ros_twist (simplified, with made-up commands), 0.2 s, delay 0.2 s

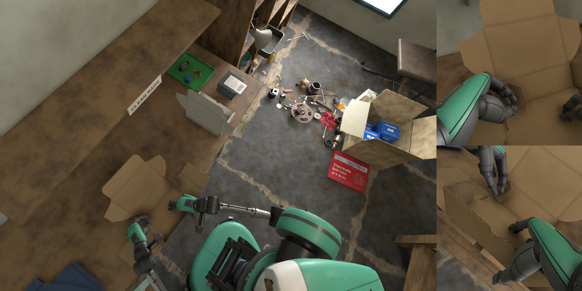R 437 -65 815, 2 18 -98, 97 23 6, 96, tips 15 -7 124, 24 104 125, 6 106 125, -10 40 66, -21 39 59. L 542 56 848, 8 -52 -85, -99 2 -11, 4, tips 16 -37 125, 23 -55 125, 7 -57 125, -10 -40 66, -21 -39 60. Base. Camera 352 21 1965, 10 -38 -92, -83 -54 13

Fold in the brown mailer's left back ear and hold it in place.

right_twist: {linear: {x: 0.000, y: 0.000, z: 0.000}, angular: {x: 0.00, y: 0.00, z: 0.00}}
right_gripper: {position: 0.093}
right_thumb: {thumb_x: 0.000, thumb_y: 0.000, thumb_z: 0.000}
right_index: {index_x: 0.000, index_y: 0.000, index_z: 0.000}
right_middle: {middle_x: -0.001, middle_y: -0.005, middle_z: -0.003}
right_ring: {ring_x: 0.000, ring_y: 0.000, ring_z: 0.000}
right_little: {little_x: 0.000, little_y: 0.000, little_z: 0.000}
left_twist: {linear: {x: 0.004, y: 0.000, z: 0.000}, angular: {x: 0.00, y: 0.00, z: 0.00}}
left_gripper: {position: 0.004}
left_thumb: {thumb_x: 0.000, thumb_y: 0.000, thumb_z: 0.000}
left_index: {index_x: 0.000, index_y: 0.000, index_z: 0.000}
left_middle: {middle_x: -0.005, middle_y: 0.002, middle_z: -0.001}
left_ring: {ring_x: 0.000, ring_y: 0.000, ring_z: 0.000}
left_little: {little_x: 0.000, little_y: 0.000, little_z: 0.000}
cmd_vel: {linear: {x: 0.000, y: 0.000}, angular: {z: 0.00}}
